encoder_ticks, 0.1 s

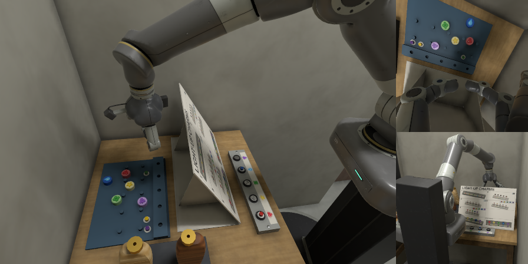R joints -13 46 -23 77 -4 68 31, 722 -38 994, 3 -7 -100, 48 -87 7, 13, tips 0 -19 158, 30 124 157, 0 17 160, -30 125 157. Torso joints 807. Base. Camera 559 451 1451, 2 -77 -64, -100 -6 4
1904,2577,1785,2926,2007,2822,2404,13,0,-19,158,30,124,157,0,17,160,-30,125,157,807,0,0,2048

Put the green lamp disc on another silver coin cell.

1917,2642,1799,2894,2036,2775,2419,13,0,-20,158,30,124,157,0,16,160,-30,125,157,807,0,0,2048
